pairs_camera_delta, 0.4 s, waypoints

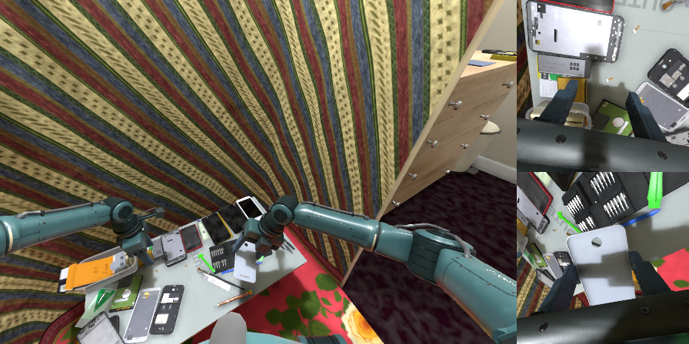R -33 244 616, -49 71 51, 87 39 29, 68. L -355 263 656, 9 78 61, 41 53 -74, 64. Base. Camera 954, 0 -79 -61

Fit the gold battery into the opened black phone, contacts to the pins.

R: position x=-9 y=-9 z=-8 rotation rx=-0.5 ry=-14.0 rz=+15.8 grip=-3 | L: position x=-45 y=-2 z=+28 rotation rx=-1.1 ry=-10.6 rz=-2.1 | base forward=+0 left=+0 turn_left=+0.0
